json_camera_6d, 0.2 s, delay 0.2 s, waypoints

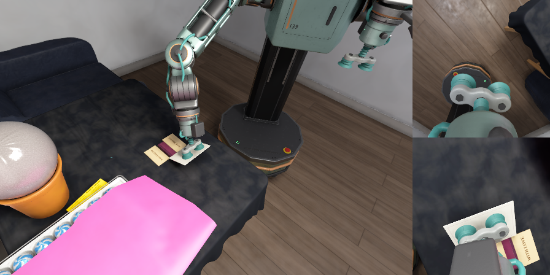R -40 46 653, 10 94 32, -72 29 -63, 0. L 358 -171 536, -9 68 73, -99 -16 3, 40. Camera 544, 9 -68 -73
{"right": {"position": [-0.040, 0.046, 0.653], "rotation": [0.691, 0.167, -0.703, -0.716, 0.292, -0.635], "gripper": 0.000}, "left": {"position": [0.358, -0.171, 0.536], "rotation": [-0.133, 0.716, -0.685, -0.987, -0.159, 0.025], "gripper": 0.040}}

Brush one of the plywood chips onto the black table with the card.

{"right": {"position": [-0.070, 0.022, 0.672], "rotation": [0.691, 0.165, -0.704, -0.716, 0.291, -0.635], "gripper": 0.000}, "left": {"position": [0.358, -0.171, 0.536], "rotation": [-0.133, 0.716, -0.686, -0.987, -0.159, 0.025], "gripper": 0.040}}
